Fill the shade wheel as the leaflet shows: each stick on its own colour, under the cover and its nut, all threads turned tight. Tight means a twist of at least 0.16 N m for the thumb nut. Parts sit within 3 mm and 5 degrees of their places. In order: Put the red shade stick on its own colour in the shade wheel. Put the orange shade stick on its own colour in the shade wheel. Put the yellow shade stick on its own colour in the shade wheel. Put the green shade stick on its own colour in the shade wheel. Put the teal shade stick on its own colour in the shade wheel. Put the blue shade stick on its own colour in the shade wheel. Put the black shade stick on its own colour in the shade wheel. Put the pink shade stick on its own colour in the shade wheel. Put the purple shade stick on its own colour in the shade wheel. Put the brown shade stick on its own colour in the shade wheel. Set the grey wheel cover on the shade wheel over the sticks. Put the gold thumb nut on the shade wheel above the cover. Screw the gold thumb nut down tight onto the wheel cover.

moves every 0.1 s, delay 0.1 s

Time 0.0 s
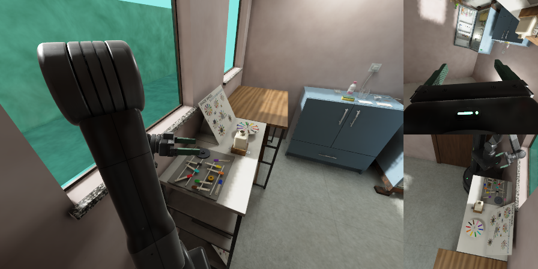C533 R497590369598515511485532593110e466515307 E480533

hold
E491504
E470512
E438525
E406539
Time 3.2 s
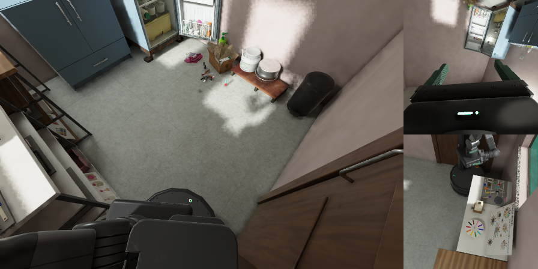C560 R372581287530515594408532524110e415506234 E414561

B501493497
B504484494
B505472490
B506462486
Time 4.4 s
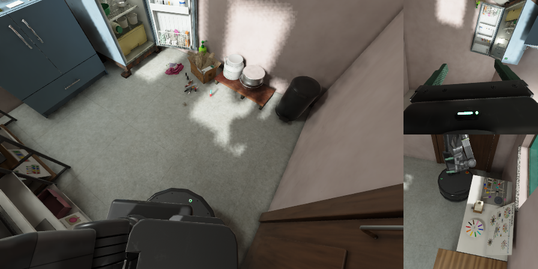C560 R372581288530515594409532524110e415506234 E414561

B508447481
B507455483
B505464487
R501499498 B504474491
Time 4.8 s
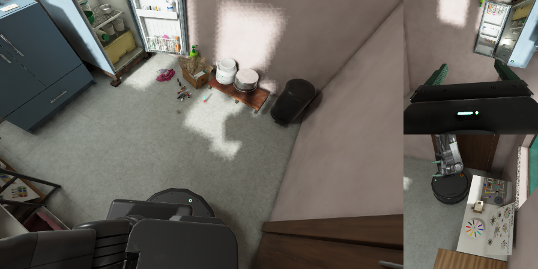C560 R372581287530515594409532524110e415506235 E414561

B502485495
B503495497
B509497497
B520494493
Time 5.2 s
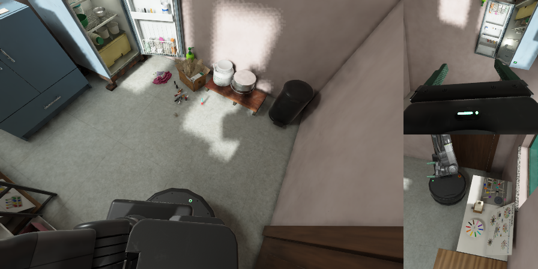C560 R372581287530515594408532524110e414506234 E414561

B531489489
B541485486
B549482483
B555479480
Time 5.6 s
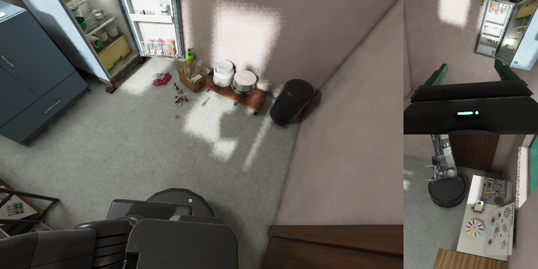C560 R372581288530515594408532524110e412506236 E414561

B559478479
B560478479
B559478479
B556479480
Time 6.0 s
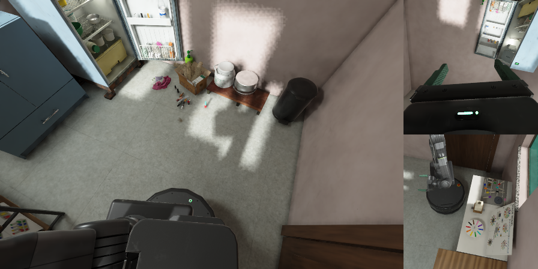C560 R372581288530515594409532524110e412506236 E414561

B550482482
B542485485
B533488488
B523492492
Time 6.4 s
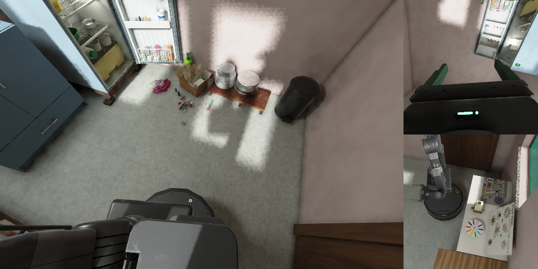C560 R372581288530515594409532524110e415506235 E414561

B511496496
hold
hold
hold
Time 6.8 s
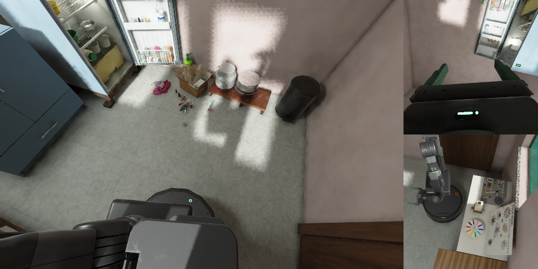C560 R372581288530515594408532524110e416506234 E414561

hold
hold
hold
E503500
E514497
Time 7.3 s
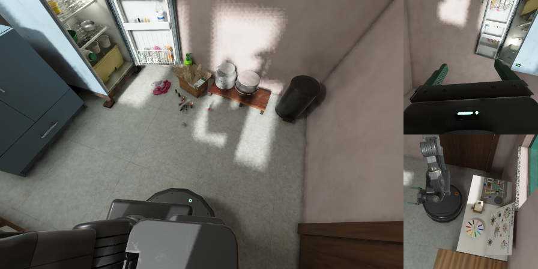C560 R372581288530515594409532524110e415506234 E414561

E535493
E561487
E588481
E612476
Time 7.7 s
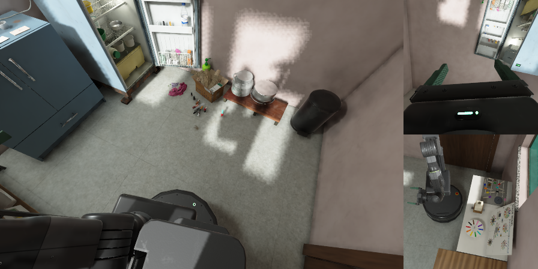C557 R387582314550515585416532544110e417507252 E427558

E634472
E651468
E665465
E672463
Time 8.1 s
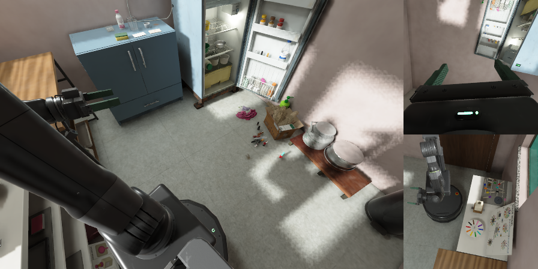C550 R455584364591515540457532585110e444509296 E463550

E675463
E672464
E664466
E651468
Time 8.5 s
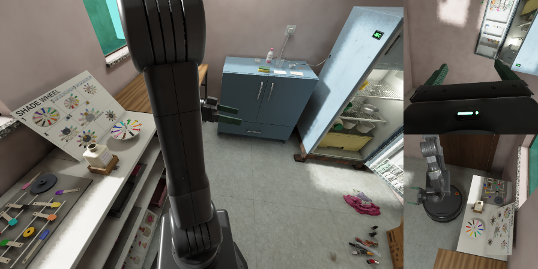C541 R558587358593515467527532591110e503512316 E506541

E633472
E612476
E586482
E558488
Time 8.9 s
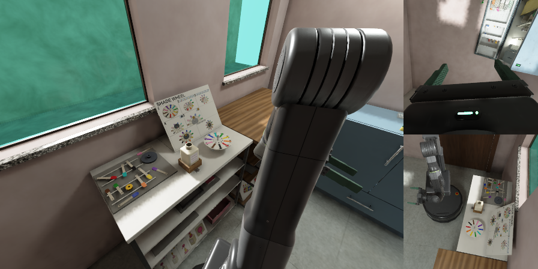C534 R615590311564515425569532565110e546515302 E536535

hold
hold
hold
hold
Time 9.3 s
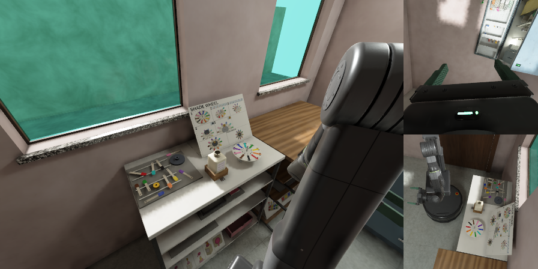C533 R623590298556515418576532557110e554515297 E542534

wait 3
R498500505504500499460
R496499513509501497460
R491498525517502495460
R485498537525503494460
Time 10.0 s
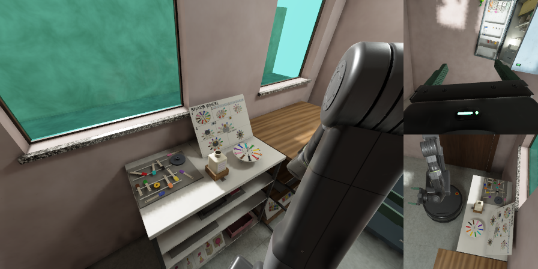C533 R622590302555521419577524559091e552515296 E542534

R477497549532504495460
R471496557535505496469
R466493559535505499500
R462491558534504502500
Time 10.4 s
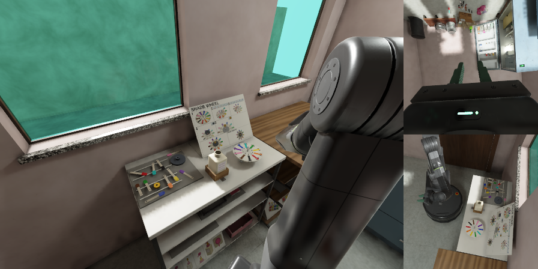C533 R611588325553553434581490557030e545513291 E542534

R458488555532504504500
R455485552529504507500
R452482548527504509500
R449480545526503510500
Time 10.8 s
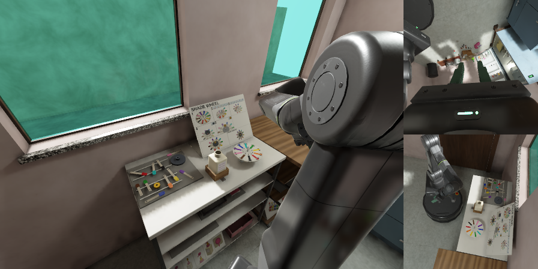C533 R592583348545581462586473544030e541512285 E542534

R447477540524502512500
R445474536522502513500
R444471532520501514500
R443469528518501515500
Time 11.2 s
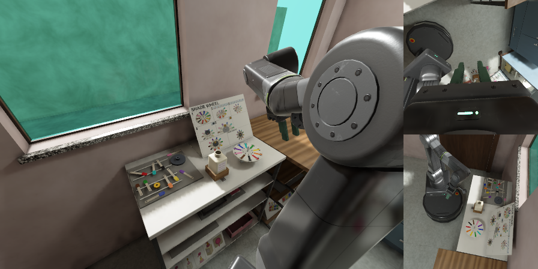C533 R569572365529595491592475532030e539511279 E542534

R442466522517500516500
R442464517515499517500
R448466512513499516500
R456470508510499514500
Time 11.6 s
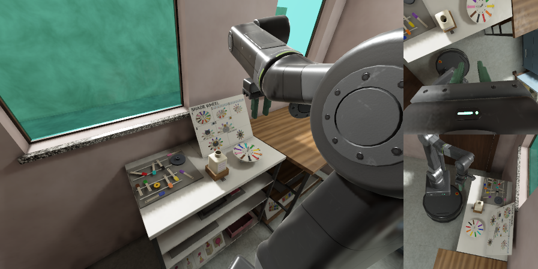C533 R544557375506599514596490528030e539511274 E542534

R469478504507499510500
R481486501504499506500
R492494500
R498498500
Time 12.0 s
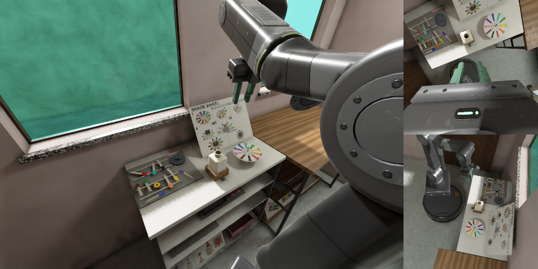C533 R531549376494597523596499528030e540511272 E542534

R500500500500500501500
R501500499
hold
hold
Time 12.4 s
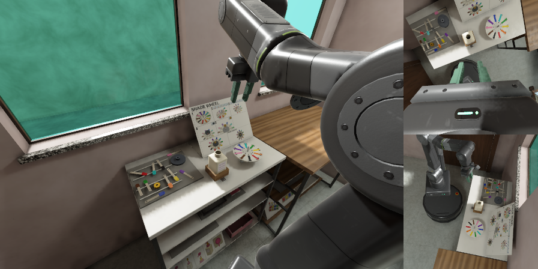C533 R531549376493597523596500528030e540511272 E542534

hold
hold
hold
R501499499
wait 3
R501502500
R501506500e500506500
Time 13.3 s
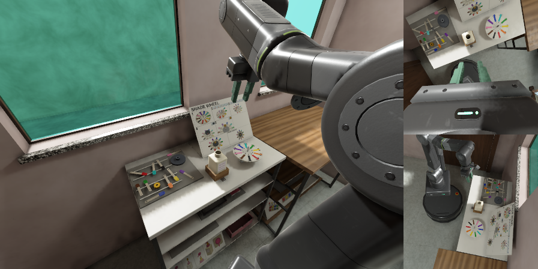C533 R531549376493597523596500528030e540511272 E542534

R501512499e500514500
R500518499e500520500
R500523499e500521499
R501527500e500521499
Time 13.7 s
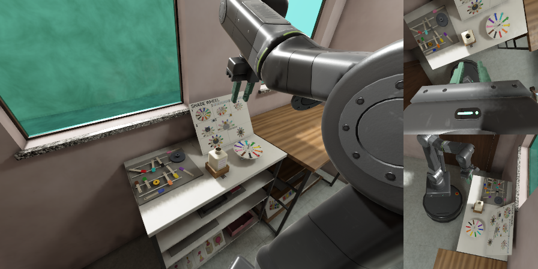C533 R531550376493597523596500528030e540511272 E542534

R501524500e500521499
R501520499e500521500
R500519499e500521500
R500521499e500521500
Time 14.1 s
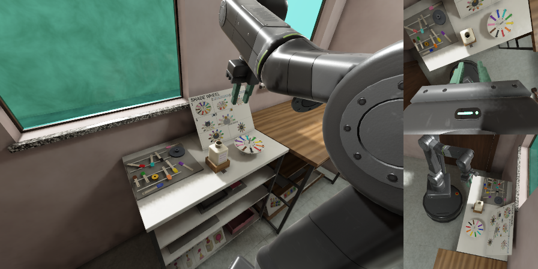C533 R531551376493597523596500528030e540511272 E542534

R501521500e500521500
R501520500e500521500
R500519499e500521500
R500520499e500521500
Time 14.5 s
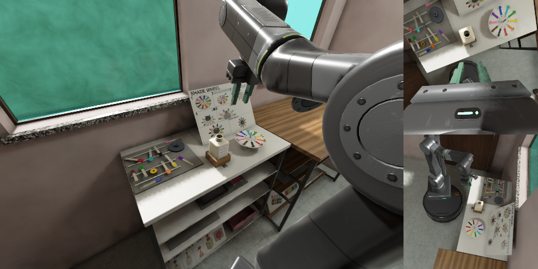C533 R531551376493597523596500528030e540511272 E542534

R501521499e500521500
R501519500e500521500
R500514500e500521501
R500508499e500514501
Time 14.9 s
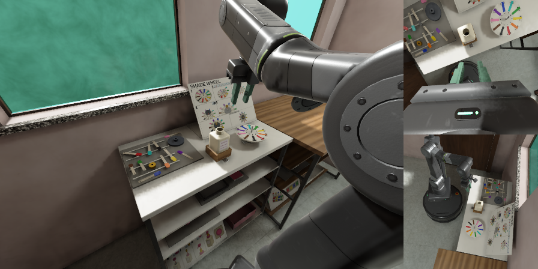C533 R531549376493597523596500528030e540511272 E542534

R501503499
hold
hold
hold
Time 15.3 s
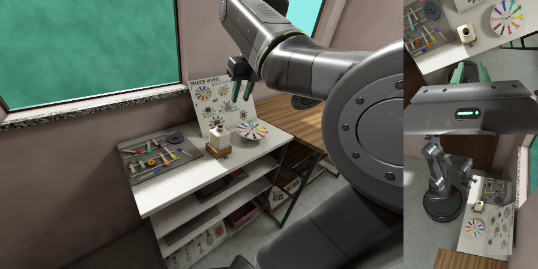C533 R532549376493597523596500528030e540511272 E542534

R495503501500502502500
R489507502499506505500
R480514503498513510500
R471519504496519514500
R464522505494524518500
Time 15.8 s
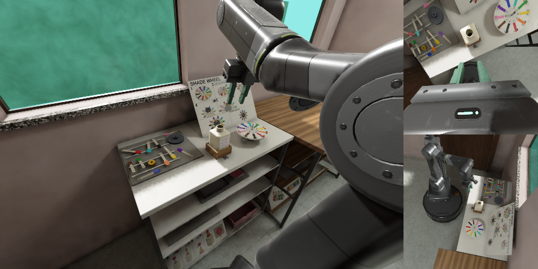C533 R525553377486596522598511514030e539511273 E542534

R458525506492528521500
R451528507490529523500
R445531509489528523500
R442532510487527521500
